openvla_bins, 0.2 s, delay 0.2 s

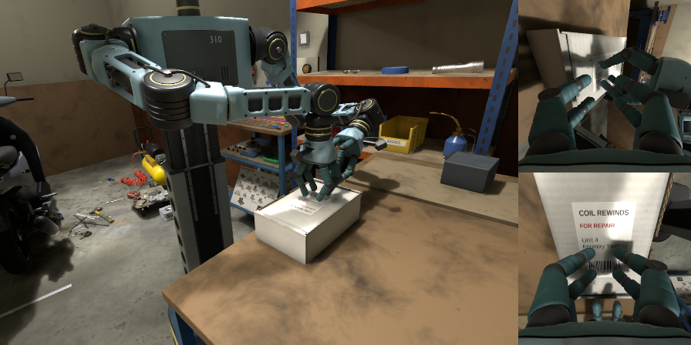R 141 45 680, 5 92 38, -71 -24 67, 24, tips 18 -20 131, 19 20 131, -19 20 131, -19 -20 131. L 190 -6 719, -57 73 -37, -40 -64 -66, 32, tips 19 22 131, 19 -26 132, -19 -22 131, -19 23 131. Base. Camera 1257, -6 -92 -39

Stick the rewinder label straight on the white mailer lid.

128 128 128 128 128 128 54 129 128 128 128 128 128 128 128 128 128 128 128 128 128 128 128 128 128 73 128 128 128 128 128 128 128 128 128 128 128 128 128 128 128
